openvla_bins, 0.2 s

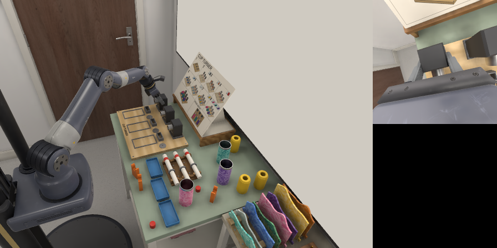R -153 -146 1543, 40 57 72, 36 62 -70, 56. Base. Camera 977, 5 -76 -65

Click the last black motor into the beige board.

128 128 128 127 128 128 164 128 128 128
